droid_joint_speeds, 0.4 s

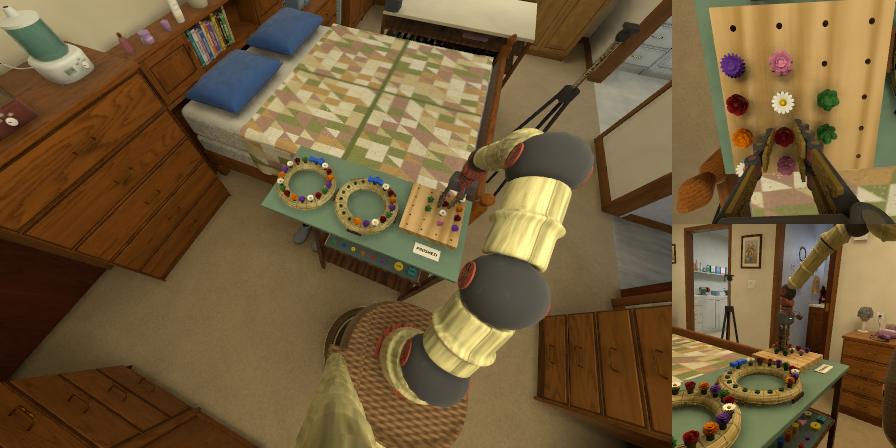R joints 11 37 25 76 1 41 -3, 682 -129 858, 0 1 -100, 15 99 1, 29. Torso joints 246. Base. Camera 41 206 1717, 43 12 -90, 26 -97 0

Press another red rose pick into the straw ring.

[0.00, -0.03, -0.01, 0.01, 0.00, 0.03, 0.00, 0.82, 0.000, 0.000, 0.000, 0.000]
